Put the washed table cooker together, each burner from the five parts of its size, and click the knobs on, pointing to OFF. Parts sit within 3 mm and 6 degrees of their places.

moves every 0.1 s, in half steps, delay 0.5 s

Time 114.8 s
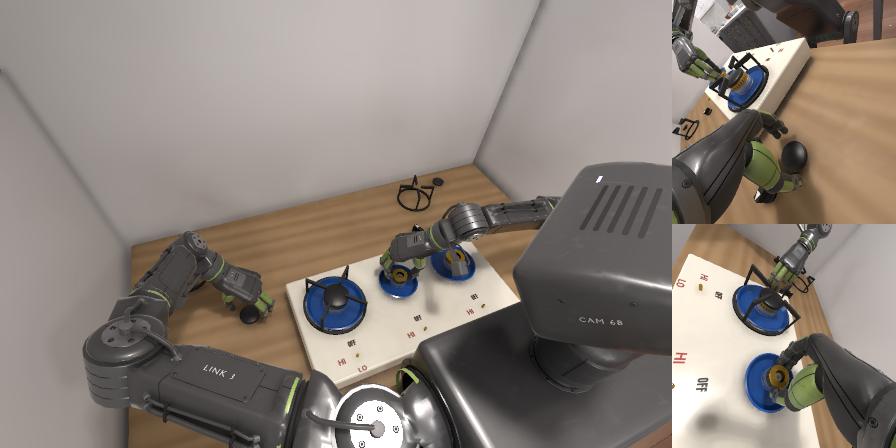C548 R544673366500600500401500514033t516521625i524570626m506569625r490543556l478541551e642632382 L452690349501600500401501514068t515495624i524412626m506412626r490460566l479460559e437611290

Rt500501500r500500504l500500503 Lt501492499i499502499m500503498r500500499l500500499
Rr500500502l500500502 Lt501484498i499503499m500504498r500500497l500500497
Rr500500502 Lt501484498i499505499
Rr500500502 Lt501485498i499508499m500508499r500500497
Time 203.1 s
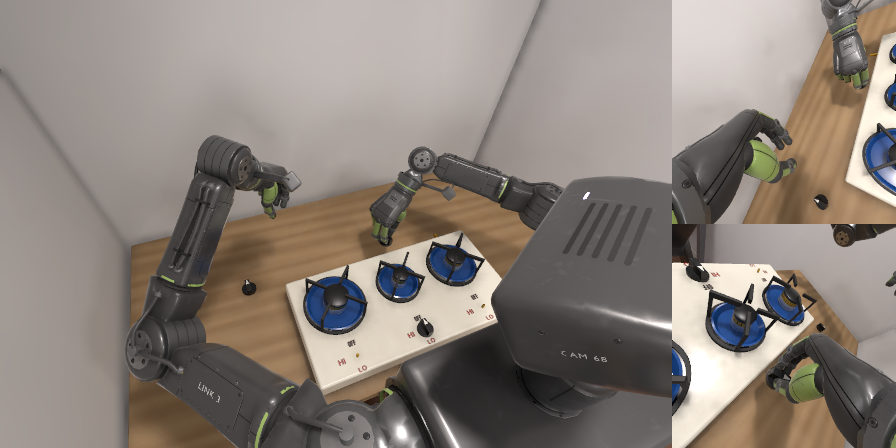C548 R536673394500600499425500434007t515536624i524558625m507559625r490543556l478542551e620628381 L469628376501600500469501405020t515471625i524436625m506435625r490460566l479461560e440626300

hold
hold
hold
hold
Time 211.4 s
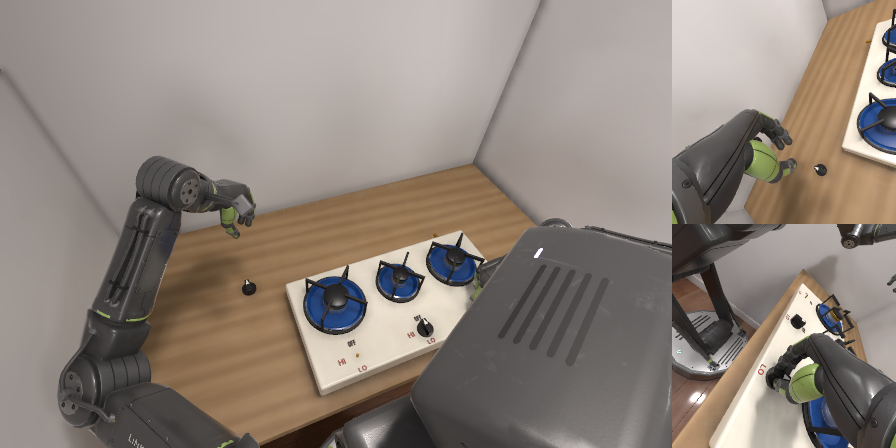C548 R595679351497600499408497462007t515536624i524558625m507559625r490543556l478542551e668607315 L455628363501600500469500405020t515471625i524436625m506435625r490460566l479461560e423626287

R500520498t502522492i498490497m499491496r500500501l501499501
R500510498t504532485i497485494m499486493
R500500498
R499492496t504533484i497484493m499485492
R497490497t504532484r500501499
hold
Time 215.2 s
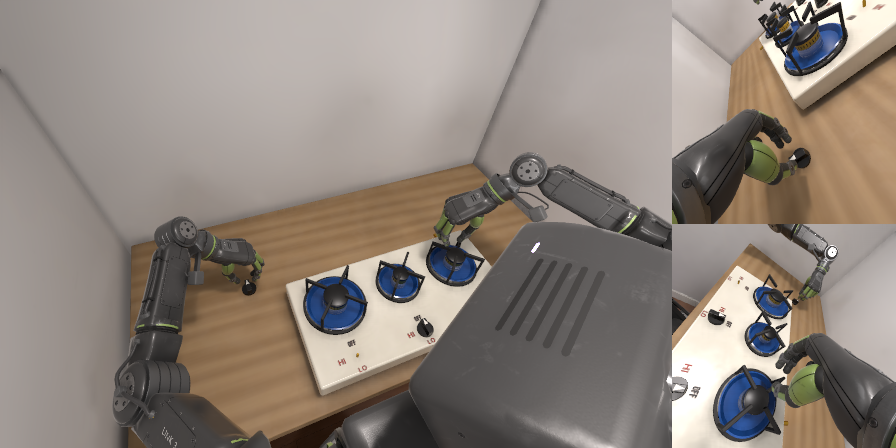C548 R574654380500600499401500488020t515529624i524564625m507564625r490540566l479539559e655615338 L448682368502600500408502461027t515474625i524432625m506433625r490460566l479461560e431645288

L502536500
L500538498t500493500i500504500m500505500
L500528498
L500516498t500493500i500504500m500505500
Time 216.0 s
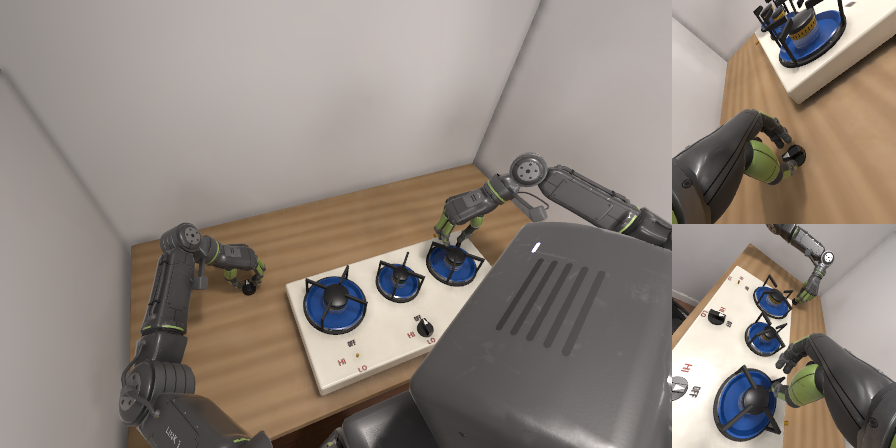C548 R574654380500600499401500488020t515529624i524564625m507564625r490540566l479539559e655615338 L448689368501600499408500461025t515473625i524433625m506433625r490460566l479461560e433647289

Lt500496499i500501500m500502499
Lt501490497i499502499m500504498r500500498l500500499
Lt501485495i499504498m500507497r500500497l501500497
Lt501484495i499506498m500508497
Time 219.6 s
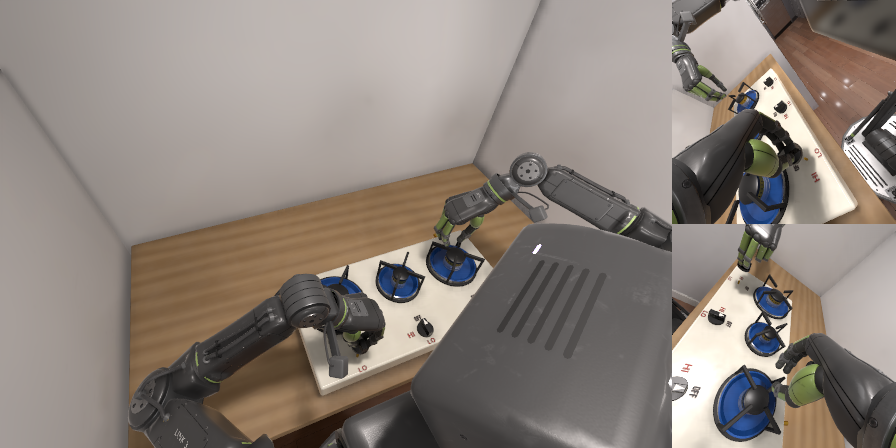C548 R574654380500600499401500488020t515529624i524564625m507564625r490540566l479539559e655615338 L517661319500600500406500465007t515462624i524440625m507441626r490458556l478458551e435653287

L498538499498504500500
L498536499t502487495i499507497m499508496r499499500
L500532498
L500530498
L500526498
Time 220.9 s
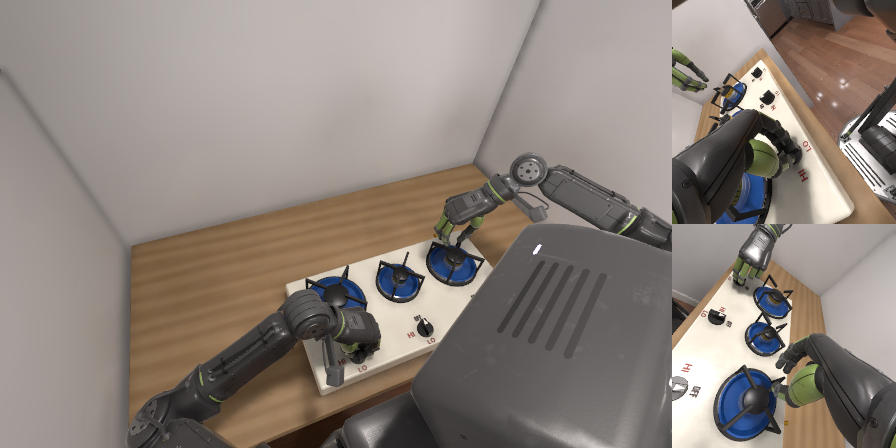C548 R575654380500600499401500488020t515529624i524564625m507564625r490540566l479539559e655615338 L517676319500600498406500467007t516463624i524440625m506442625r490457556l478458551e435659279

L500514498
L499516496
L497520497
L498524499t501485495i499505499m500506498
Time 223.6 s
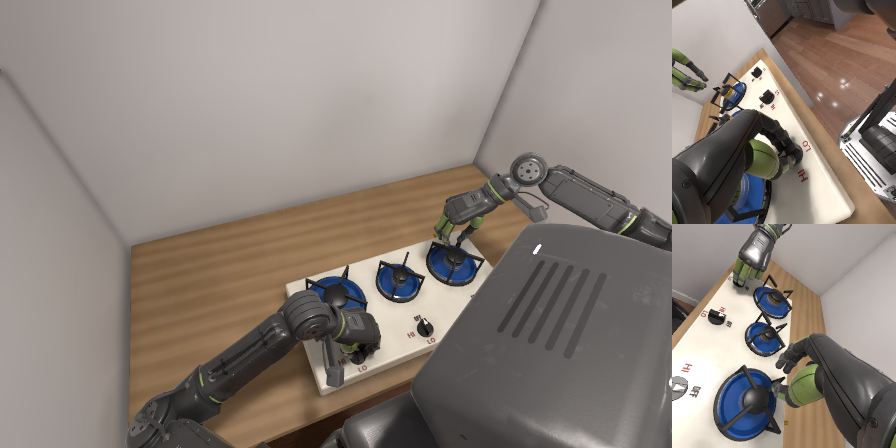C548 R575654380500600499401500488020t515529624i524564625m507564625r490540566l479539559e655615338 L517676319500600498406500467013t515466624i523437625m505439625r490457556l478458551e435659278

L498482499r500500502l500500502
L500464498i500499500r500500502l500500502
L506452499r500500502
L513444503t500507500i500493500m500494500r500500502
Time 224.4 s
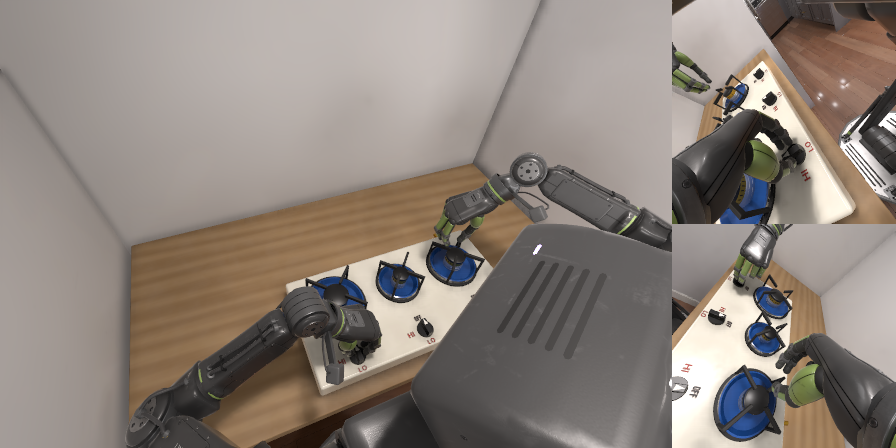C548 R574654380500600499401500488020t515529624i524564625m507564625r490540566l479539559e655615338 L517673320500600498406500467019t515470624i523436625m506436625r490459562l478460557e435658280

L524452507t500502500
L515468503
L506482501
hold
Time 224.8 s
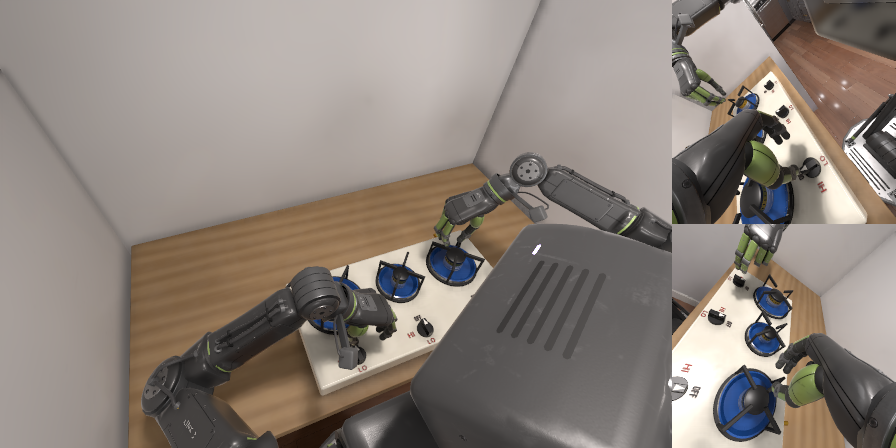C548 R574654380500600499401500488020t515529624i524564625m507564625r490540566l479539559e655615338 L522658322500600499406500467049t515485624i523421625m506421625r490459565l479461559e440651294

hold
hold
hold
R500480498
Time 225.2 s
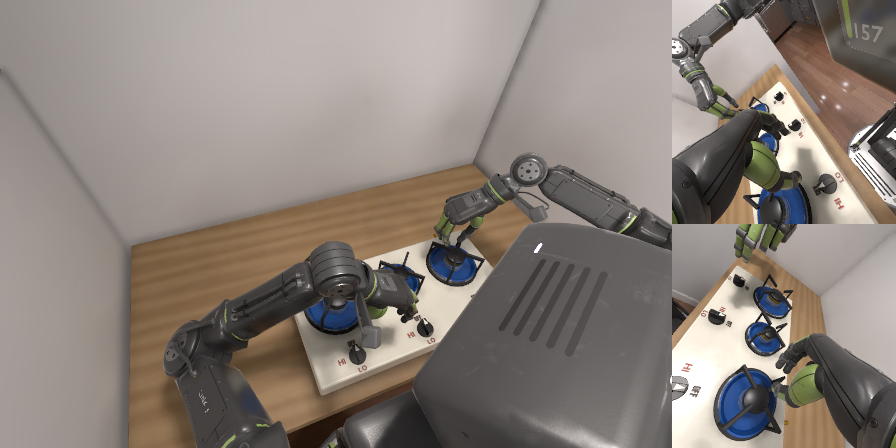C548 R575654380500600499401500488020t515529624i524564625m507564625r490540566l479539559e655615338 L528648324500600500406500467060t515490624i524416625m506416625r490460566l479461559e445644305

R500462498t500494500i500506500m499506500
R498444499t500482500i500518500m499518500
R497436497t500481500i500519500m500519500
R499444496m500514500
R500460498
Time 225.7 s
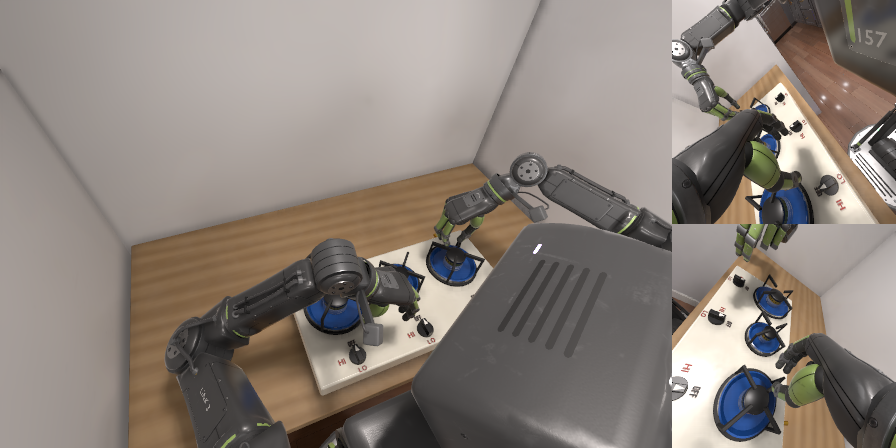C548 R575654380500600499401500488020t515529624i524564625m507564625r490540566l479539559e655615338 L529647324501600500406500467060t515491624i524416625m506416625r490460566l479461559e446644305

R500478498
hold
hold
hold
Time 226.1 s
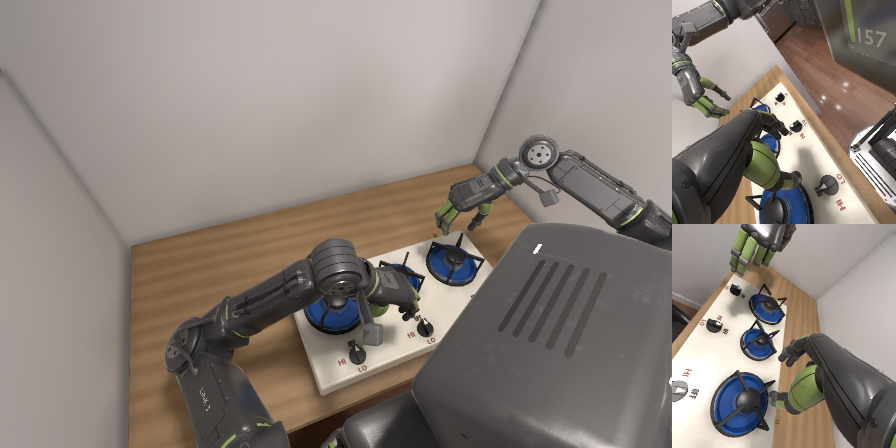C548 R574644380500600500401500488048t515516625i524579626m506579625r490540566l479539559e654613340 L529647324501600500406500467060t515491624i524416625m506416625r490460566l479461559e446644305

hold
hold
hold
hold
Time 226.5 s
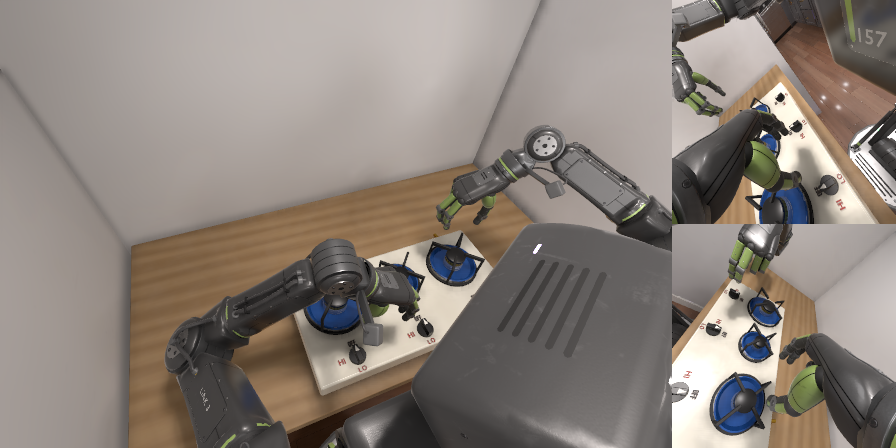C548 R574639380500600499401500488060t515510624i524584625m506584625r490540566l479539559e653613341 L528647324501600500406500467060t515491624i524416625m506416625r490460566l479461559e446644305

hold
hold
hold
hold
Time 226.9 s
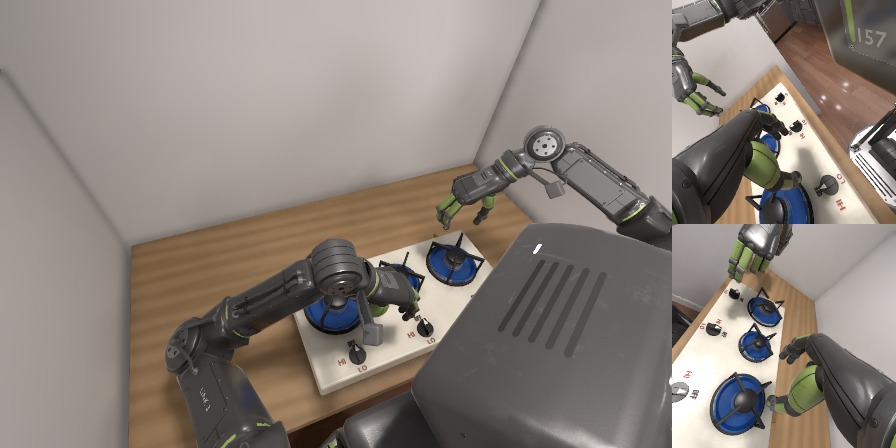C548 R574639380500600499401500488060t515510624i524584625m506584625r490540566l479539559e653613341 L529647324501600500406500467060t515491624i524416625m506416625r490460566l479461559e446644305

hold
hold
hold
hold
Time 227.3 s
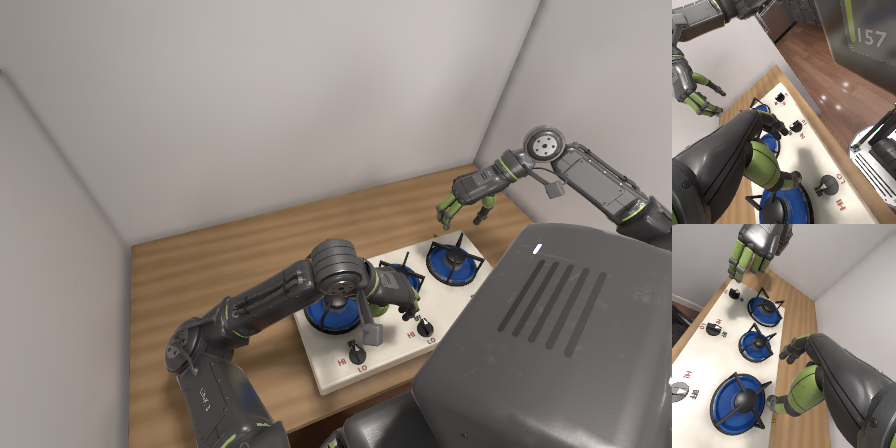C548 R574639380500600499401500488060t515510624i524584625m506584625r490540566l479539559e653613341 L529647324501600500406500467060t515491624i524416625m506416625r490460566l479461559e446644305

done
